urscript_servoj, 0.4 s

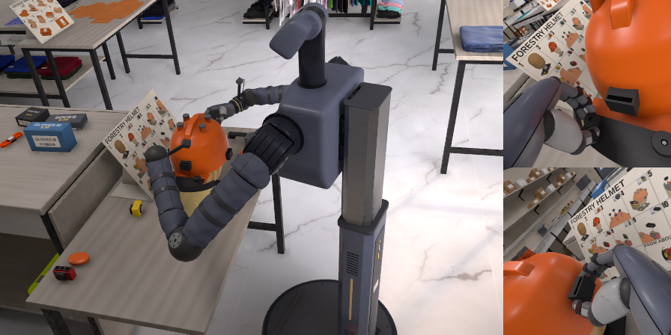R joints 36 48 -46 77 144 -49 -10, 563 -164 224, -26 95 -18, 96 27 0, 29, tips 15 24 124, 24 68 125, 7 68 125, -10 43 56, -22 42 51. L joints 32 41 -33 111 57 -65 14, 527 137 196, 0 -25 -97, -85 51 -13, 18, tips 16 -32 124, 24 -66 125, 6 -64 124, -10 -41 57, -21 -40 52. Torso joints 736. Base. Camera -478 1104 1163, 46 -67 -58, -86 -51 -9
servoj([0.6326, 0.8298, -0.8011, 1.3474, 2.5129, -0.8626, -0.1729]) # right
rq_move(177) # right
set_thumb([0.015, 0.024, 0.124]) # right
set_index([0.024, 0.068, 0.125]) # right
set_middle([0.007, 0.068, 0.125]) # right
set_ring([-0.010, 0.043, 0.056]) # right
set_little([-0.022, 0.042, 0.051]) # right
servoj([0.5518, 0.7230, -0.5778, 1.9458, 0.9925, -1.1349, 0.2438]) # left
rq_move(207) # left
set_thumb([0.016, -0.032, 0.124]) # left
set_index([0.024, -0.066, 0.125]) # left
set_middle([0.006, -0.064, 0.124]) # left
set_ring([-0.010, -0.041, 0.057]) # left
set_little([-0.021, -0.040, 0.052]) # left
set_torso([0.736])
set_base([0.000, 0.000, 0.0000])

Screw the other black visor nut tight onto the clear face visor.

servoj([0.6326, 0.8288, -0.8009, 1.3465, 2.5132, -0.8641, -0.1740]) # right
rq_move(217) # right
set_thumb([0.019, 0.067, 0.104]) # right
set_index([0.020, 0.042, 0.116]) # right
set_middle([0.005, 0.047, 0.116]) # right
set_ring([-0.011, 0.043, 0.056]) # right
servoj([0.8319, 0.5914, -0.6816, 1.4371, 1.6326, -1.4741, -0.7962]) # left
rq_move(249) # left
set_thumb([0.017, -0.049, 0.118]) # left
set_index([0.022, -0.054, 0.122]) # left
set_middle([0.006, -0.057, 0.122]) # left
set_little([-0.021, -0.042, 0.051]) # left
set_base([0.000, 0.000, -0.0002])
